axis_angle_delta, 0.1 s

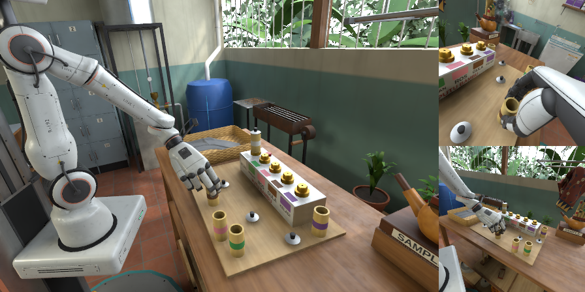R 450 138 82, 32 6 -95, 48 -87 11, 33, tips 22 36 176, 34 90 178, 9 91 178, -14 58 82, -30 58 74. Base. Camera 518 -566 568, -3 91 -42, 100 0 -7

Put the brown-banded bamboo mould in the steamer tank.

position: 0.1 -0.1 0.0; gripper: 1.8; thumb: 0.1 1.4 -0.3; index: -0.1 -0.7 -0.2; middle: 0.0 -0.7 -0.2; ring: 0.0 0.2 -0.3; little: 0.0 0.1 -0.2
base: 0.0 0.0 0.0
